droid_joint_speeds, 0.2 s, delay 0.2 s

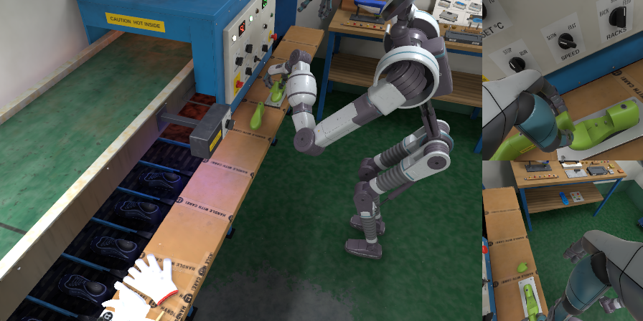R joints 165 52 -110 120 -62 110 22, 552 -250 490, 42 13 -90, -62 -68 -39, 119, tips 21 -14 152, 30 130 154, 6 130 155. L joints 67 11 -53 111 9 -96 63, 681 -141 111, 7 -17 -98, -100 -3 -7, 34, tips 22 -30 153, 30 -82 154, 6 -85 155. Torso joints 438. Base. Camera 198 1692 1274, 26 -69 -67, -94 -35 0

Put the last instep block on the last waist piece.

[0.00, 0.00, 0.00, -0.01, 0.00, 0.00, 0.00, 0.00, 0.000, 0.000, 0.000, 0.000, 0.000, 0.000, 0.000, 0.000, 0.000, 0.05, -0.19, -0.05, -0.24, 0.00, 0.03, 0.01, 0.84, 0.000, 0.000, 0.000, 0.000, 0.000, 0.000, 0.000, 0.000, 0.000, -0.002, 0.000, 0.000, 0.00]
